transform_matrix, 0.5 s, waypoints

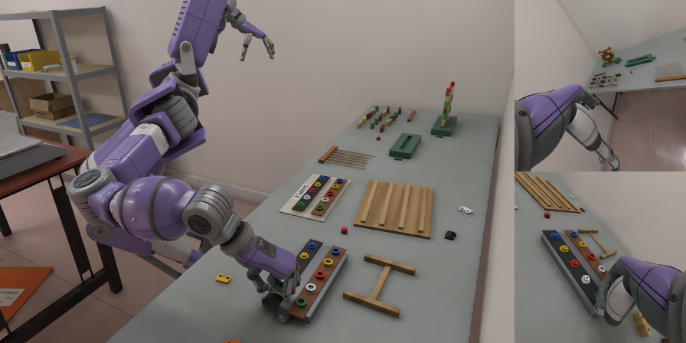R 279 -643 24, 0 0 -100, 97 -25 0, 0, tips 17 39 105, 19 50 107, 7 44 68, -10 41 60. L 390 350 309, 0 0 -100, -100 0 0, 96, tips 15 12 123, 21 -106 124, 4 -106 125, -13 -107 122. Camera 202 -1178 541, 9 90 -43, 99 -13 -6
right matrix: 0.248 0.969 0.004 0.279 0.969 -0.248 -0.001 -0.643 0.000 0.004 -1.000 0.024; gripper: 0.000; thumb: 0.017 0.039 0.105; index: 0.019 0.050 0.107; middle: 0.007 0.044 0.068; ring: -0.010 0.041 0.060
left matrix: 0.000 -1.000 0.000 0.390 -1.000 0.000 -0.001 0.350 0.001 0.000 -1.000 0.309; gripper: 0.096; thumb: 0.015 0.012 0.123; index: 0.021 -0.106 0.124; middle: 0.004 -0.106 0.125; ring: -0.013 -0.107 0.122

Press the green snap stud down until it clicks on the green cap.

right matrix: 0.248 0.969 -0.002 0.278 0.969 -0.248 0.002 -0.644 0.001 -0.002 -1.000 0.002; thumb: 0.018 0.049 0.101; index: 0.021 0.043 0.102; middle: 0.007 0.044 0.065; ring: -0.011 0.042 0.058
left matrix: 0.001 -1.000 0.000 0.391 -1.000 -0.001 0.000 0.349 0.000 0.000 -1.000 0.309
